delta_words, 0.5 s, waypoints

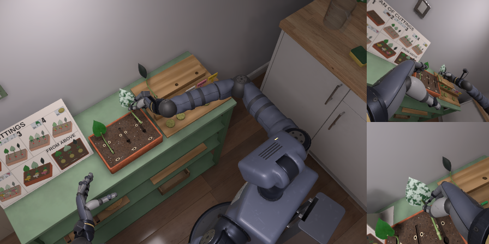R -203 1341 797, -79 61 -12, -1 18 98, 0, tips 15 38 124, 16 54 126, 7 45 64, -10 42 56, -22 41 51. L -265 1226 404, 61 19 77, 79 -6 -61, 96, tips 15 12 123, 21 -106 124, 4 -106 125, -13 -107 122, -28 -104 102. Base. Camera 1480, 2 88 47, 100 -2 0

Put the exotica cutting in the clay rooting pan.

R left 50 down 16 near 60 tipaway 0t501509497i501491497r500499501l501499501 L near 1 B500500500
